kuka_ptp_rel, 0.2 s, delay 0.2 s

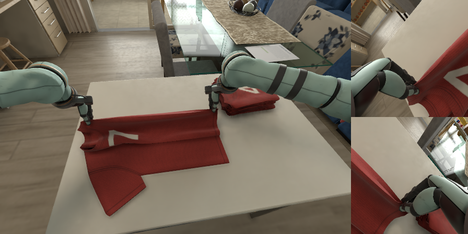R joints 77 64 -63 101 93 -89 81, 566 -215 79, -25 -1 -97, 97 1 -25, 0, tips 13 28 105, 18 41 105, 3 41 105. L joints 93 69 -86 103 95 -75 83, 557 219 78, -26 0 -97, -97 -1 26, 0, tips 12 -29 105, 18 -40 105, 3 -41 106. Torso joints 175. Base. Head -8 38. Camera 190 -12 505, 63 -11 -77, -14 -99 3

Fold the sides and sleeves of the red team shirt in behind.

R: PTP_REL {A1 0.30, A2 -2.99, A3 -0.15, A4 -6.16, A5 1.47, A6 0.07, A7 -3.67}
R: GRIP(0.0)
L: PTP_REL {A1 -0.57, A2 -3.05, A3 0.08, A4 -5.87, A5 2.47, A6 -0.44, A7 -3.72}
